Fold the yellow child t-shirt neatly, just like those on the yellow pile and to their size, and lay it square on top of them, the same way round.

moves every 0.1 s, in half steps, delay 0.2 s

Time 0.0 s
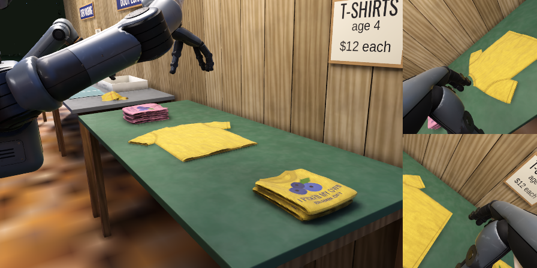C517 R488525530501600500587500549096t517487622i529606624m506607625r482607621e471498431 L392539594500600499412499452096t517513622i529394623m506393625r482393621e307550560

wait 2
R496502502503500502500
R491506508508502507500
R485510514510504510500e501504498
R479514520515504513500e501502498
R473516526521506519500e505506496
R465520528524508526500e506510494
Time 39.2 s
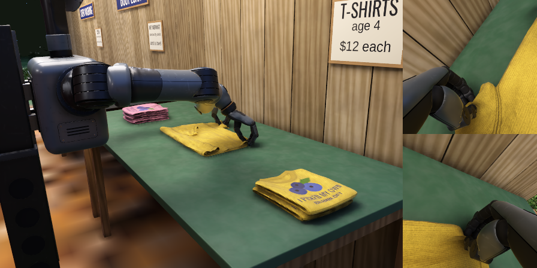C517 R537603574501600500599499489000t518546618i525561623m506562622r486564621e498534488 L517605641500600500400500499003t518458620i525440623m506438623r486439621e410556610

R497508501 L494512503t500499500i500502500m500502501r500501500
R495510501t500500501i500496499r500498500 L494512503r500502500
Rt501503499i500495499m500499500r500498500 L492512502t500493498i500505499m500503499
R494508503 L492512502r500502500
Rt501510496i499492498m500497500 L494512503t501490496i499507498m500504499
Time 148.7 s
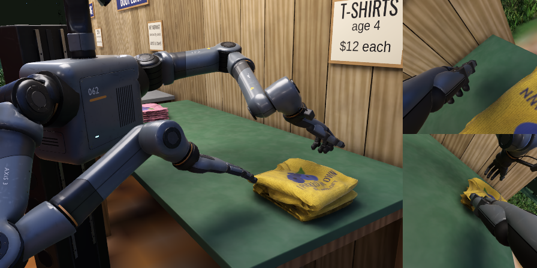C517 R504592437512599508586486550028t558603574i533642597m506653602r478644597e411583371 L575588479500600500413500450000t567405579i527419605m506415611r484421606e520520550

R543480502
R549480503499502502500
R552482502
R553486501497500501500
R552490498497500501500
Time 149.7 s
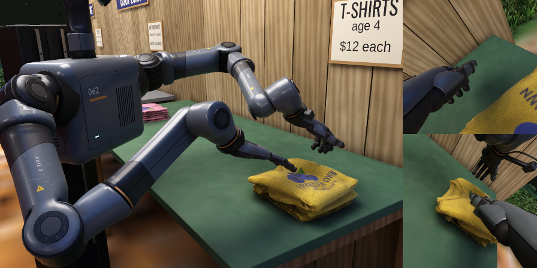C517 R528586437508600504586491550028t558603574i533642597m506653602r478644597e437577375 L575588479500600500413500450000t567405579i527419605m506415611r484421606e520520550

R552496493
R552498493
R550498494
R542498495500500500500
R533498496
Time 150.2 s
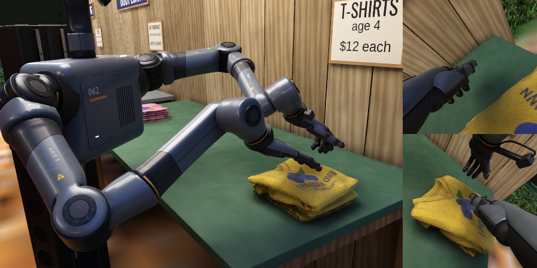C517 R543585436506600504586493550028t558603574i533642597m506653602r478644597e448572379 L575588479500600500413500450000t567405579i527419605m506415611r484421606e520520550

R521500496
R510500499
hold
hold
hold
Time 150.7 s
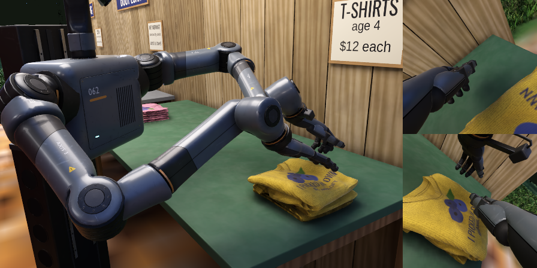C517 R551585435506600503586493550028t558603574i533642597m506653602r478644597e453569381 L575588479500600500413500450000t567405579i527419605m506415611r484421606e520520550

R506504501501500498500
R515510506504500493500
R524518511507498488500
R527522513509498484500
R530524515510498483500
R531526518510498483500
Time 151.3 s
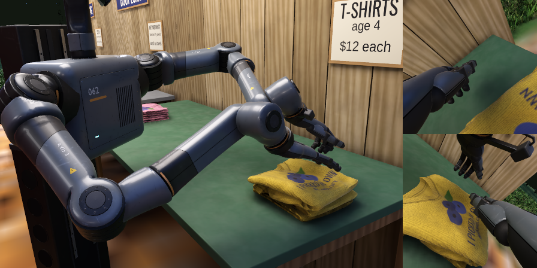C517 R554587437511599506586487550028t558603574i533642597m506653602r478644597e452571382 L575588479500600500413500450000t567405579i527419605m506415611r484421606e520520550

R533526515510498483500
R533526515510498483500
R530526515510498483500
R529524514510498483500
R524518511508498486500
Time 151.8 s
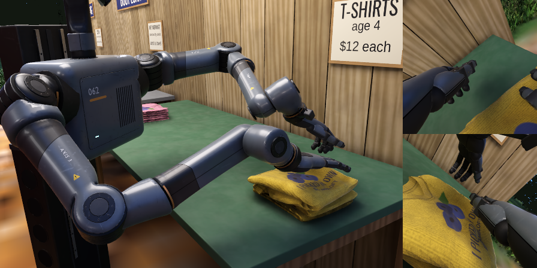C517 R563593441526595516581470550028t558603574i533642597m506653602r478644597e451576387 L575588479500600500413500450000t567405579i527419605m506415611r484421606e520520550

R518514508506498490500
R509508505
hold
hold
hold
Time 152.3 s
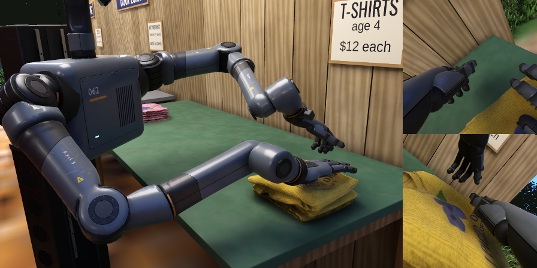C517 R569598444535591522576458549028t558603574i533642597m506653602r478644597e451578390 L575588479500600500413500450000t567405579i527419605m506415611r484421606e520520550

R500502500
R500506500501500498500
R500510500
R500512500
R500512500
R500510500
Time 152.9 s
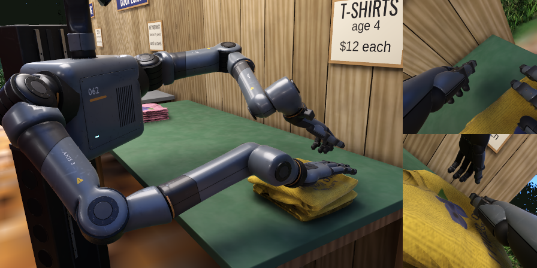C517 R569599444536591523576457549028t558603574i533642597m506653602r478644597e451579391 L575588479500600500413500450000t567405579i527419605m506415611r484421606e520520550

R500510500
R499512502
R500512500
R500512500
R500510500
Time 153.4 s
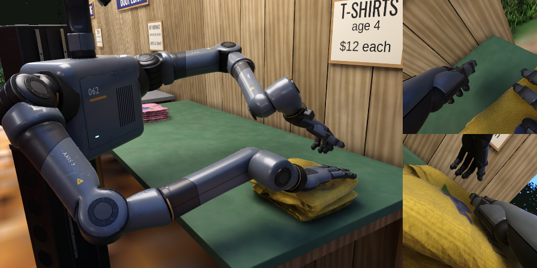C517 R569602445536590523576457549028t558603574i533642597m506653602r478644597e450579391 L575588479500600500413500450000t567405579i527419605m506415611r484421606e520520550

R498510499
R498510499
R500512500
R500512500
R500512500
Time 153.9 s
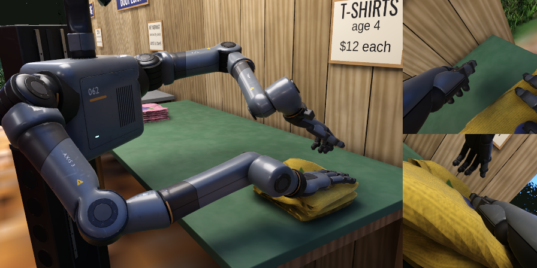C517 R569605444536590523576457549028t558603574i533642597m506653602r478644597e450580392 L575588479500600500413500450000t567405579i527419605m506415611r484421606e520520550

R500512500
R499512502
R500512500
R500512500
R500510500
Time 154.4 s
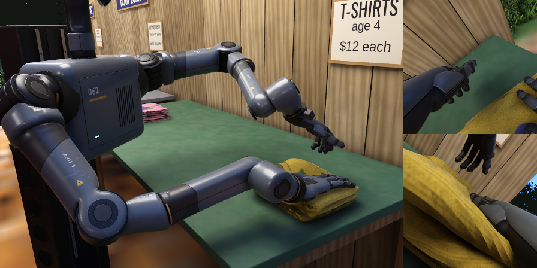C517 R569608444536590523576457549029t558603574i533643596m506653601r478644597e449581392 L575588479500600500413500450000t567405579i527419605m506415611r484421606e520520550

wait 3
Rt501500500
hold
R498506499m500499500
R498510499r500500501
R501510498i500499501
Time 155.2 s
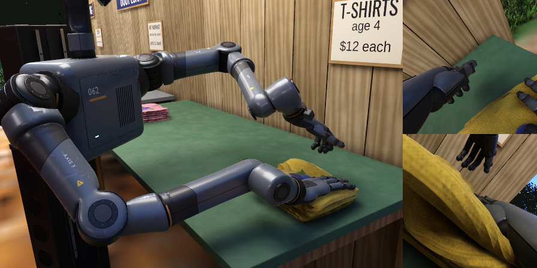C517 R569609445536590523576457549029t558603574i533643596m506653601r478644597e449581393 L575588479500600500413500450000t567405579i527419605m506415611r484421606e520520550

R501510498m500499501
R500512500r500500499
R498512499i500499502
R498512499m500499502r500501498
R499512497r500501498
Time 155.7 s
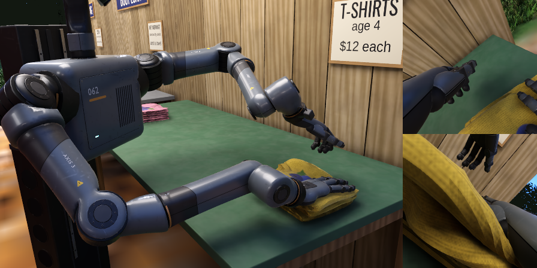C517 R569610445537590523576457549029t558603574i533643596m506653600r478645597e449581393 L575588479500600500413500450000t567405579i527419605m506415611r484421606e520520550

R499514497t499500500i500498502
R499514497i500498502
hold
R500510500t501500500r500503495
Rt501499500i500498501r500503495
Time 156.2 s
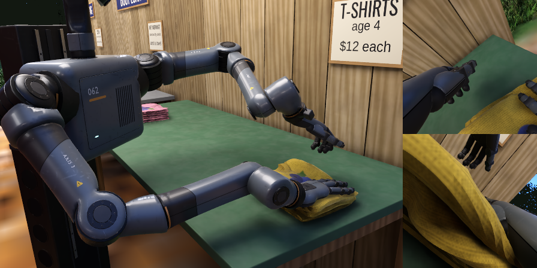C517 R569611444537590523576457549028t557603574i533643597m506653602r478643599e449581393 L575588479500600500413500450000t567405579i527419605m506415611r484421606e520520550

Rr500503494
Rt500500501r500503494
Rt499500500r500504492
Rt498501500r499505491
Ri500499502
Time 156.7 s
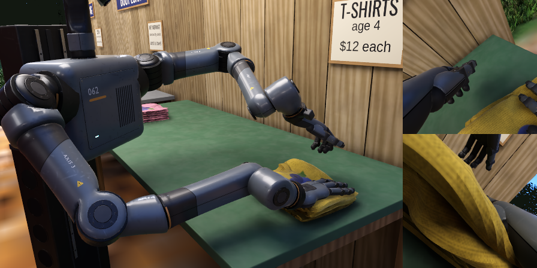C517 R569612445537590523576457549028t557603574i533642596m506653602r478645597e449581393 L575588479500600500413500450000t567405579i527419605m506415611r484421606e520520550

R500500500500500500500t498500500r500499502
R501500498499500502500t498500500i500499501r501495508
R499498497498500503500
R499492497497500505500t499500500i500500501
R499484497497500505500i500500501
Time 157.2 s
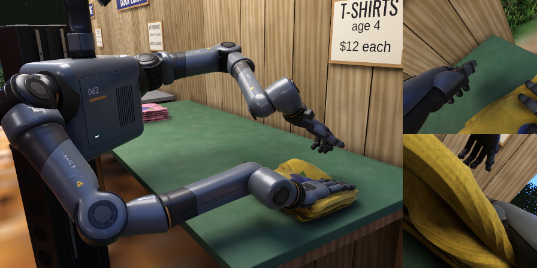C517 R569612445536590523576457549027t554604574i533642597m506653602r478647593e449581393 L575588479500600500413500450000t567405579i527419605m506415611r484421606e520520550

R498476499497500505500
R498470499497500505500t502500500
R497466498494500510500t504500500i500500499m500500499
R492464498490500513500i500501499m500501499
R485462498488502516500m500501499
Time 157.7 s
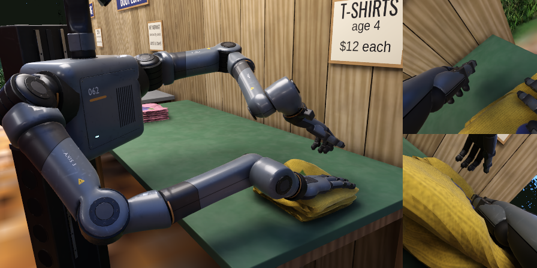C517 R569607444532592521578461550027t554604574i533642598m506652602r478644597e451579392 L575588479500600500413500450000t567405579i527419605m506415611r484421606e520520550

R476464498488502521500
R468462495488502521500t501500500
R461460496488502521500
R452460495488502521500t499500500i500500499
R446458494488502521500t497501500
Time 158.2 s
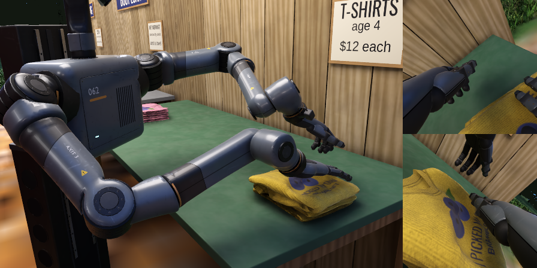C517 R563597443517598511583480551029t558603574i533643597m506653601r478644597e455573389 L575588479500600500413500450000t567405579i527419605m506415611r484421606e520520550

R440456493488502521500i500500499
R438458492489502519500t499500500
R440460493490500517500
R447466495491500516500
R461476496493500512500i500500501
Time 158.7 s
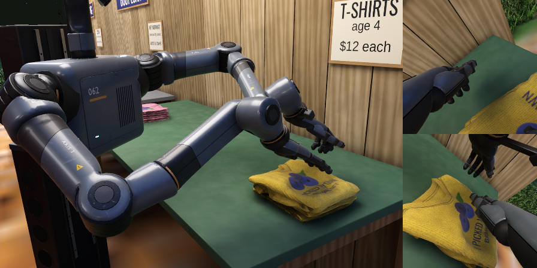C517 R547586441499600500586500550028t557604574i533643596m506653601r478644597e455569384 L575588479500600500413500450000t567405579i527419605m506415611r484421606e520520550

R474484497495500509500
R488492497
R497498501499500502500
R499500502
hold
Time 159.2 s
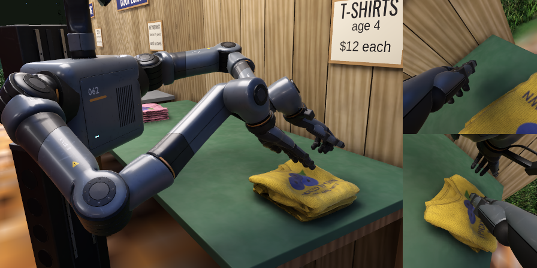C517 R538580439490599494586511550029t558603574i533643597m506653601r478644597e455566381 L575588479500600500413500450000t567405579i527419605m506415611r484421606e520520550

R491500499 L498502499
R469498498498502503500 L498504496
R451496497496504507500 L496508495
R444496497495502509500 L496508495
R444496497495502509500 L496508495
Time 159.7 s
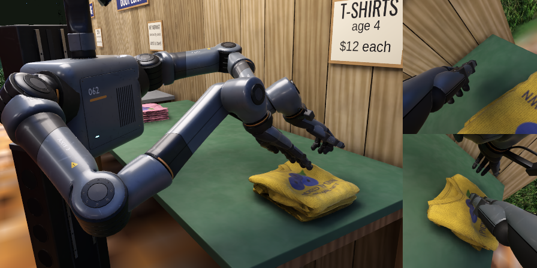C517 R535580439489599494586513549029t558603574i533643597m506653601r478644597e454567380 L575589479500600500413500450000t567405579i527419605m506415611r484421606e520520550

R444496497495502509500 L496508495
R444496497498502508500 L498508496
R445494498498502508500 L496508495
R448500498495502509500 L496512495498498499500
R457512498495502509500e487488479 L494518494
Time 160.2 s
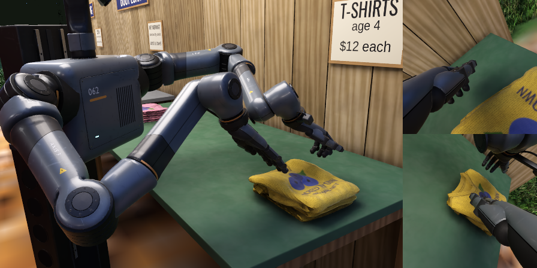C517 R519579438482598490586520547029t558603574i533643597m506653601r478644597e448569377 L574591477500600500413500450000t567405579i527419605m506415611r484421606e521521549

R465522501495502509500e487482474 L492522493
R468524500495504509500e488492484 L492522491
R472526500497502510500 L492520491
R486530501498502508500 L492518493
R496534502497502505500 L491516495
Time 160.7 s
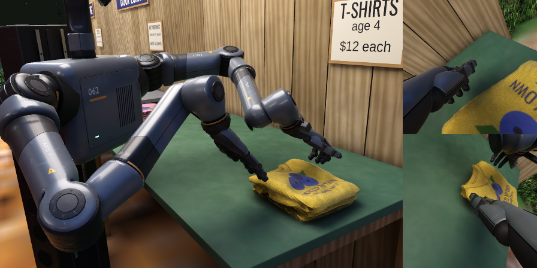C517 R508583438475596487585529543029t558603574i533643597m506653601r478644597e444568372 L572595476500600499414500450000t567405579i527419605m506415611r484421606e522523547

R501538503498502503500 L491516495
R504534505498502503500 L491512495
R511522509 L490508494
R516510512 L490504494
R517504510 L490502494
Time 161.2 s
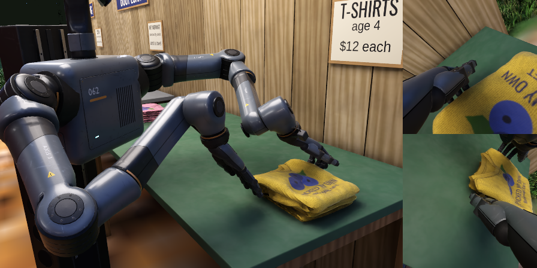C517 R506592439469594485585534541029t558603574i533643597m506653601r478644597e443570373 L570600474500600499414500450000t567405579i527419605m506415611r484421606e522526546

R515500506 L490500494
R513498505 L490498494
R512494507 L490498494
R514492508 L490496494
R516490509 L491496495
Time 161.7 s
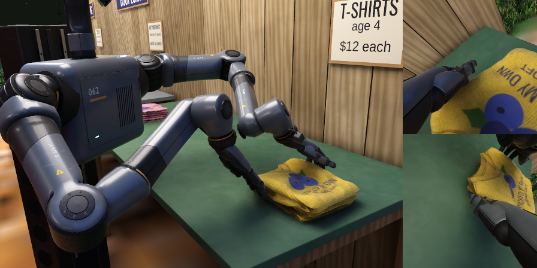C517 R510593441469594485584534541029t558603574i533643597m506653601r478644597e446570375 L567600472500600499414500450000t567405579i527419605m506415611r484421606e523526545

R514492508 L493496496
R510494506 L493498496
R509494505 L493498496
R507496504 L495498497
L497498498
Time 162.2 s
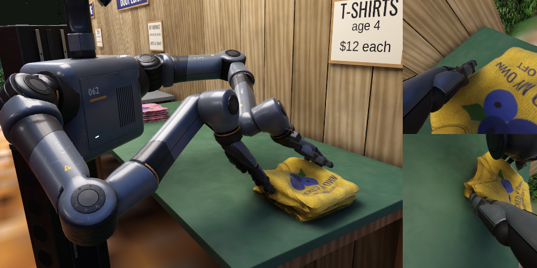C517 R514591443469594485584534541029t558603574i533643597m506653601r478644597e450568377 L565600471500600499414500450000t567405579i527419605m506415611r484421606e523526544

hold
hold
R500498500 L503492502502502501500
R502498501 L507488504
L510490506
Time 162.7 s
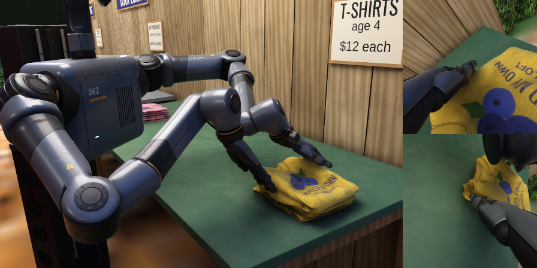C517 R515591444469594485585534541029t558603574i533643597m506653601r478644597e451568378 L564599471500600500414500450000t567405579i527419605m506415611r484421606e523526544

R501498503 L514494508
R503498502 L517496510e498490503
L517496510
R502498501 L517496510
R502498501 L517494510
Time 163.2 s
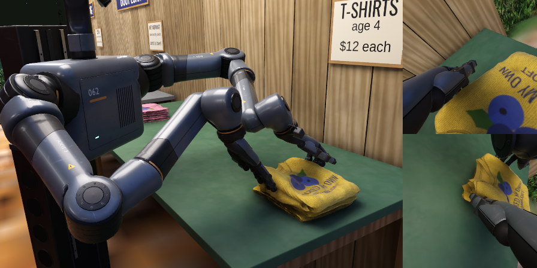C517 R515590444469594485585534541029t558603574i533643597m506653601r478644597e452568378 L568597473500600500413500450000t567405579i527419605m506415611r484421606e522525545

R503498502 L516496509
L516494509
L515488511
R498500499 L513478510
R491494495 L511474509
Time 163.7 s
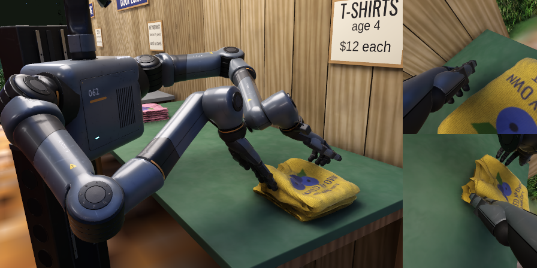C517 R516590444469594485585534541029t558603574i533643597m506653601r478644597e452568379 L573596475500600500413500450000t567405579i527419605m506415611r484421606e522524546

R484488491 L511474509
R483486490 L511476509
R483486490 L511476509
R482486492 L506484506
R483486490501500498500 L502494501
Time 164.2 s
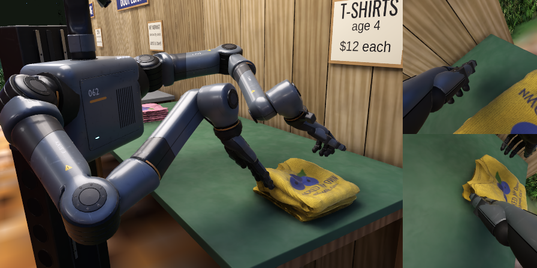C517 R513588443469594485585534541029t558603574i533643597m506653601r478644597e451568377 L576589478500600500413500450000t567405579i527419605m506415611r484421606e521521548

R490480490503500495500
R497476489505498491500
R502472489506498490500 L500500500
R503474490507498488500
R518484497506498490500
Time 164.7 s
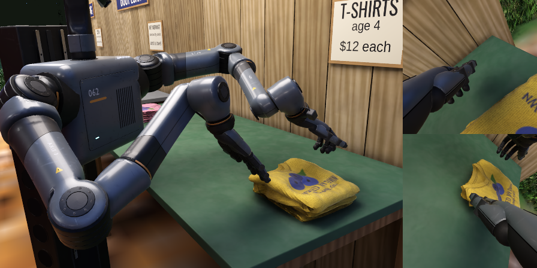C517 R510582440474596487586529543029t558603574i533643597m506653601r478644597e448568374 L576588478500600500413500450000t567405579i527419605m506415611r484421606e521521549

R533494503506498490500
R543498506503498490500
R544500504503498490500
R544498504506498490500
R544500504506498490500
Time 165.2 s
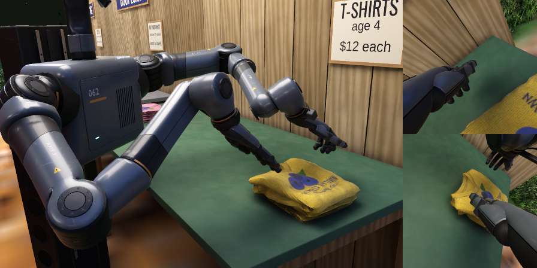C517 R518579440484598492587518545029t558603574i533643597m506653601r478644597e447567374 L577588478500600500413500450000t567405579i527419605m506415611r484421606e521521549

R554504503507498488500
R565510503508498486500
R570514503508496486500
R565514503506496485500
R540508502504498489500
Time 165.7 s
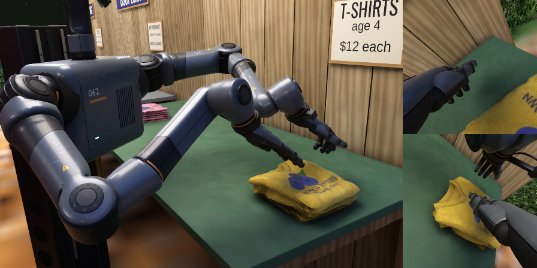C517 R533581441494600498587506548029t558603574i533643597m506653601r478644597e451567377 L577588478500600500413500450000t567405579i527419605m506415611r484421606e521521549

hold
R500498500
hold
hold
hold
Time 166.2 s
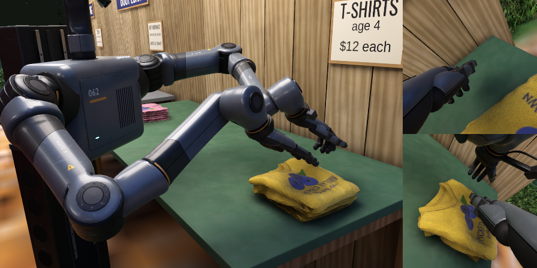C517 R541582442500600500587500549029t558603574i533643597m506653601r478644597e453568379 L576588478500600500413500450000t567405579i527419605m506415611r484421606e521521549

R477504496501500498500 L486492492499500502500
R456508493503498495500 L472484481497500505500
R446508490504498493500 L465480477497500505500
R445508491504500493500 L463482476497500505500e502486492
R447510492503500495500 L466484478497500505500
R448512493503500495500 L468484479497500505500
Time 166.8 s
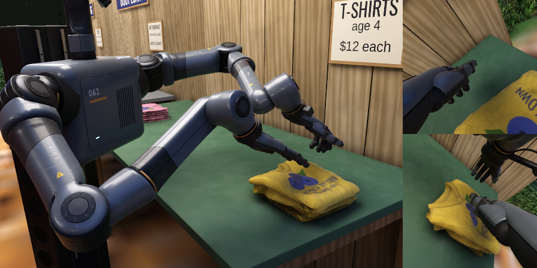C517 R533583440504600502586496550029t558603574i533643597m506653601r478644597e445571375 L572585475497600498413497450000t567405579i527419605m506415611r484421606e521520548

R448514493506500494500 L463488476496500507500
R451516493507500492500 L459490471496500507500
R453518494505500491500 L457492470496500507500
R452518495505500491500 L457494470496500507500
R452518495505500491500 L456494472496500507500
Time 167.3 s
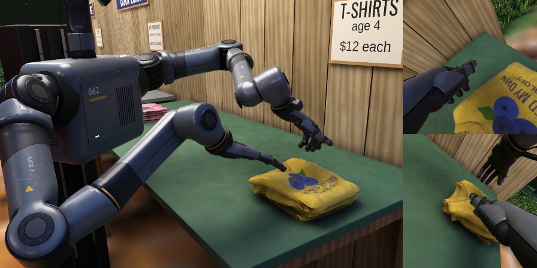C517 R520586438511599507586488549029t558603574i533643597m506653601r478644597e429577371 L562582468492600495414491450000t567405579i527419605m506415611r484421606e521518546

R455518495505500491500 L459494471496500507500
R464522498505500491500 L459494471498500508500
R477530500505500491500 L459494471497500510500e505492484
R483534502505500491500 L462496474495502509500
R483534502505500491500 L466500476496502507500
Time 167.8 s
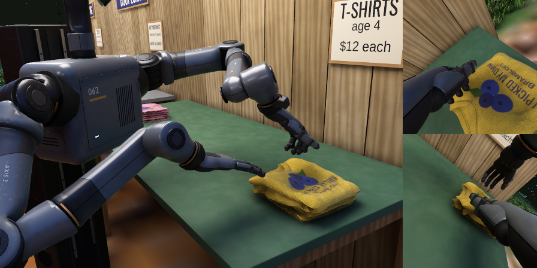C517 R508591437520597511585477548029t558603574i533643597m506653601r478644597e410581370 L550580461486599492415484451000t567405579i527419605m506415611r484421606e523518542

R483532502505500491500 L466500478496500507500
R484532500505500491500 L468500479496500507500
R490530501504500493500 L469500478496500507500
R498528503503500495500 L469500478495500509500
R502524504503500495500 L469500478495500509500
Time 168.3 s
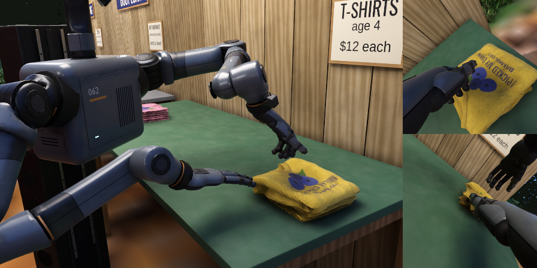C517 R504600438528595516582468547029t558603574i533643597m506653601r478644597e397583373 L540579454479597488416476452000t567405579i527419605m506415611r484421606e524518538

R502524504503500495500 L468502479496500507500
R502524504503500495500 L477506484497500505500
R502524504503500495500 L484512491
R505516503 L490514494498500503500
R509510505 L490514494
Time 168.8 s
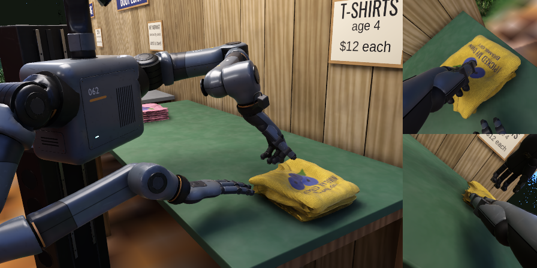C517 R504607438532593519581463546029t558603574i533643597m506653601r478644597e392585376 L532580448473595485418469453000t567405579i527419605m506415611r484421606e525519535

R509506505 L490514494498500503500
R507504504 L490514494
R503502502
L498502499
hold
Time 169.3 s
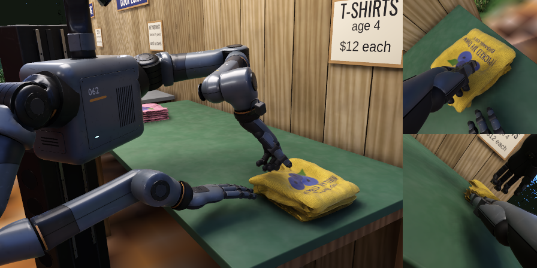C517 R506610440534592519580461546029t558603574i533643597m506653601r478644597e392587377 L529584447470594483419466453000t567405579i527419605m506415611r484421606e525521534

hold
R503500502 L500502500
R507502504 L500506500
R509502505 L499510502
R509502505 L501510503
R510502506 L502508501
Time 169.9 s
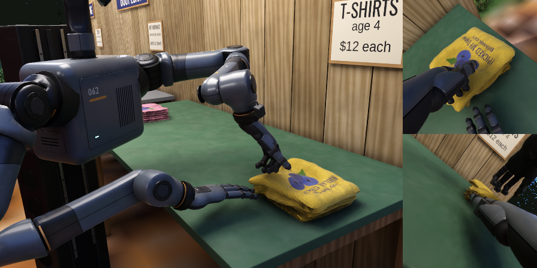C517 R507610440534592519580461546029t558603574i533643597m506653601r478644597e393587378 L529585446470594483419466453000t567405579i527419605m506415611r484421606e525522533

R509502508 L502508501
R509502508 L499510502
R509500505 L499508502
R509500505
R509500505 L500502500
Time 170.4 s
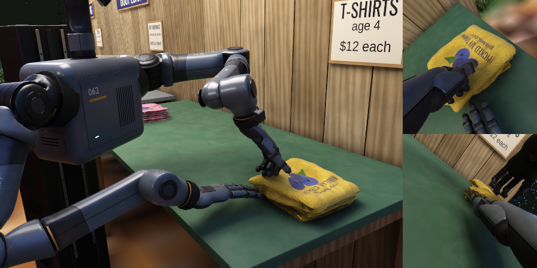C517 R510611442533592519580461546029t558603574i533643597m506653601r478644597e396589379 L529587447470594483419466453000t567405579i527419605m506415611r484421606e525523534

R510500506 L500502500
R511500504 L500502500
R510500506 L500502500
R509498505 L500502500
R509498505 L500502500
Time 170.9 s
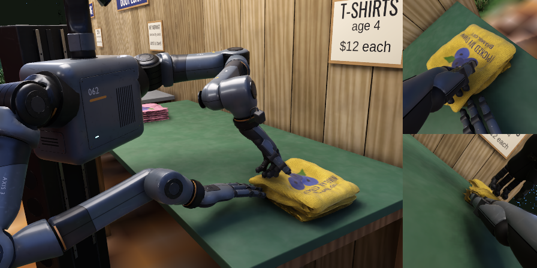C517 R513611443533592519580461546029t558603574i533643597m506653601r478644597e399590380 L529588447470594483418466453000t567405579i527419605m506415611r484421606e525523534

R510500506 L500504500
R510500506 L500508500
R510500506 L500508500
R510498506 L500508500
R509498505 L500506500
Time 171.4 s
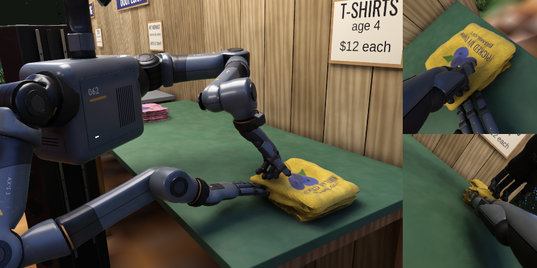C517 R515611445533592519580461546029t558603574i533643597m506653601r478644597e402591382 L529589447470594483419466453000t567405579i527419605m506415611r484421606e525524534

R509500505 L500506500
R509500505
R509500505
R509498505
R506498506
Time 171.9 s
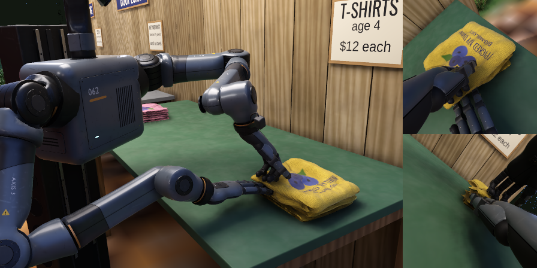C517 R518611446533592519580461546029t558603574i533643597m506653601r478644597e405592383 L529591447470594483419466453000t567405579i527419605m506415611r484421606e526525534

R503500502
hold
R500500500
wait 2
R502502501501500498500 L500504500497500501500
R503502502m500501499 L498506499
R507500504
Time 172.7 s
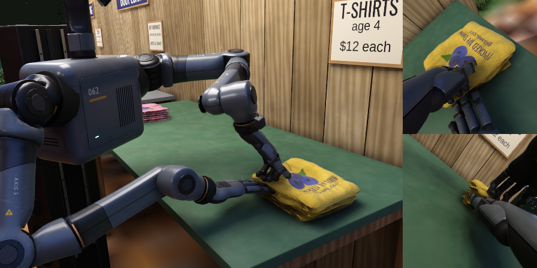C517 R519611447534592519580461546028t558603574i533643597m506653602r478644597e407592383 L529591447470594483418466453000t567405579i527419605m506415611r484421606e526525534

R509498505
R509498505
R509498505
R509500505 L499500502500500500500
R509500505m500502498 Le499492497
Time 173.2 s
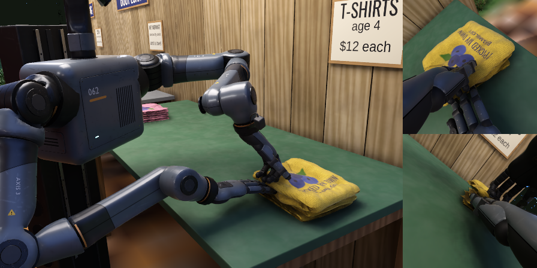C517 R521611448534592520580461546028t558603574i533643597m506652602r478644597e408593384 L529591447470594482419465453000t567405579i527419605m506415611r484421606e525525534

R509498505 L500502500m500501501
R507498504m500502497
Rm500500499
hold
Rm500502497
